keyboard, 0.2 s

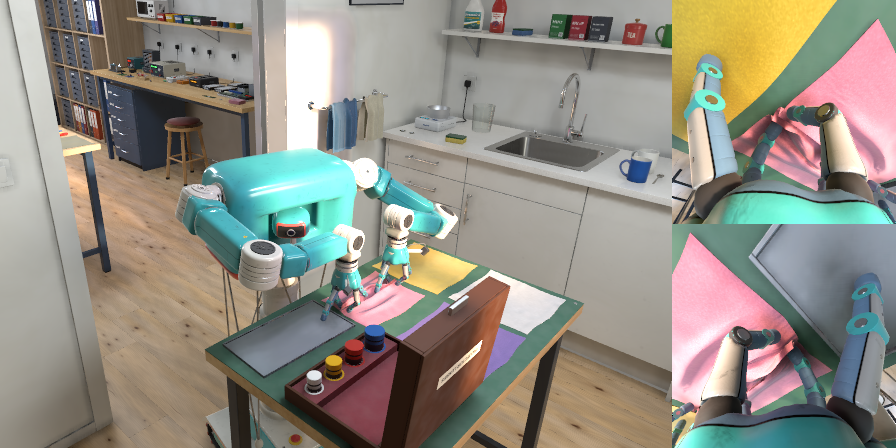R 45 836 1300, 0 100 0, -72 0 69, 14, tips 0 -14 121, 86 0 116, 0 13 121, -88 0 116. L 197 837 1452, 0 100 0, 73 0 -69, 12, tips 0 13 121, 81 0 120, 0 -12 120, -81 0 119. Base. Camera 847, 1 41 91, 100 -2 0

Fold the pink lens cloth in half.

R> z6 thumb 0 -1 1 index 2 0 -2 middle 0 1 1 ring -2 0 -1 L> z5 thumb 0 1 0 index 5 0 -3 middle 0 -1 1 ring -5 0 -3
